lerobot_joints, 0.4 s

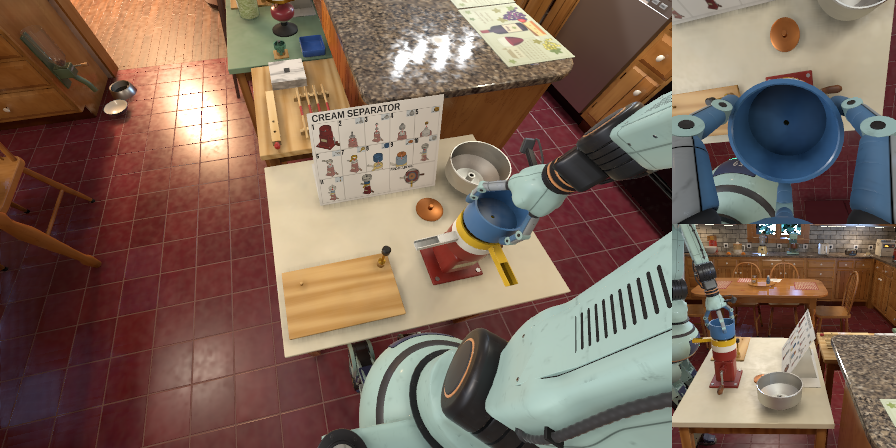R joints 41 1 133 25 37 65, 282 -195 291, 19 7 -98, -57 -81 -16, 109, tips 0 -62 147, 53 33 147, -54 33 147. Torso joints 283. Base. Camera 37 200 795, 47 -7 -88, -15 -99 0
{"j1.pos": 41.4, "j2.pos": 1.0, "j3.pos": 133.0, "j4.pos": 25.1, "j5.pos": 37.3, "j6.pos": 65.1, "grip.pos": 77, "thumb_x.pos": 0.0, "thumb_y.pos": -61.6, "thumb_z.pos": 146.8, "index_x.pos": 53.1, "index_y.pos": 32.7, "index_z.pos": 146.9, "middle_x.pos": -54.4, "middle_y.pos": 32.6, "middle_z.pos": 146.7, "t1.pos": 282.6, "forward.pos": 0.0, "left.pos": 0.0, "turn_left.pos": 0.0}

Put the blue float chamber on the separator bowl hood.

{"j1.pos": 41.1, "j2.pos": 2.6, "j3.pos": 133.9, "j4.pos": 26.5, "j5.pos": 35.0, "j6.pos": 63.6, "grip.pos": 66, "thumb_x.pos": -0.5, "thumb_y.pos": -48.1, "thumb_z.pos": 147.4, "index_x.pos": 30.4, "index_y.pos": 20.8, "index_z.pos": 145.9, "middle_x.pos": -29.0, "middle_y.pos": 19.6, "middle_z.pos": 145.7, "t1.pos": 282.7, "forward.pos": 0.0, "left.pos": 0.0, "turn_left.pos": 0.0}
